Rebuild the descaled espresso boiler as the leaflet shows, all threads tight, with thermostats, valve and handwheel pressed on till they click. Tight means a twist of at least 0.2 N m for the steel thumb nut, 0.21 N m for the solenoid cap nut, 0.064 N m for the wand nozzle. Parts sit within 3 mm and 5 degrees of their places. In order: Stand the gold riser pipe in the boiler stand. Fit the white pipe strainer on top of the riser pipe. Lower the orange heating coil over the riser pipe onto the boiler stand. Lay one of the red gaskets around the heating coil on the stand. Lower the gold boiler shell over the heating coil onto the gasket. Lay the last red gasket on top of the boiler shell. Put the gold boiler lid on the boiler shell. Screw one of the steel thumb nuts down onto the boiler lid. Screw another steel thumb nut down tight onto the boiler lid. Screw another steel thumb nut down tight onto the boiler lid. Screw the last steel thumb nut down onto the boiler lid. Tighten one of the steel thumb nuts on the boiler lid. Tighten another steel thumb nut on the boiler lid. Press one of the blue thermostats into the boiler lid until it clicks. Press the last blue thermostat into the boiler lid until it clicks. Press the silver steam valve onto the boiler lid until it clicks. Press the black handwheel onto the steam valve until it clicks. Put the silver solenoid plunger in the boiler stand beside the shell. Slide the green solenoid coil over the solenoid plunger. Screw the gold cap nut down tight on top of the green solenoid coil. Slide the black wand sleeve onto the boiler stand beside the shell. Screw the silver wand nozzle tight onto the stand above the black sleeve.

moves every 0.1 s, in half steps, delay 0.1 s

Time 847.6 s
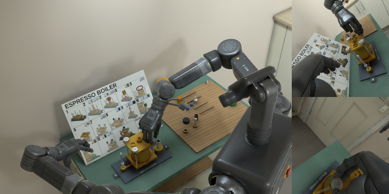C541 R494781501498600498433497426016t514532624i525563625m507563625r490541558l479540553e577709549 L423767464519596521439528426096t515512623i521394624m504394625r487393622l472396602e460732397

R501498498500550500500r499501499l500501499
R504498498500548500500t502513496m500495498r499502499e484434479
R504498498498544499500e497478494
R502498497498542499500e507524508
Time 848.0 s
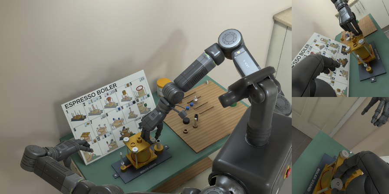C541 R494781501497600499411497454017t515532624i524564626m506562625r490542556l478542551e576696546 L423767464519596521439528426096t515512623i521394624m504394625r487393622l472396602e460732397

R502498497500542500500t503515496i499492498m500494498e512548516 Le503502502
R501498498502544501500t504517495i499491498m500493497e508556514 Le501508503
R501498498500550500500t504518494i499491497m500492497
R501498498500570500500i498490497
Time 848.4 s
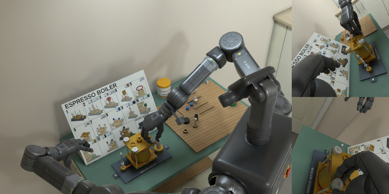C541 R494781501497600499402497481016t514532624i524563626m506563625r490543556l478542551e578703548 L423768464519596521439528426096t515512623i521394624m504394625r487393622l472396602e460733397

R501498498500590500500
R499498497500606500500e421526473
R499498497501618498500
R499498497501626498500e382518440
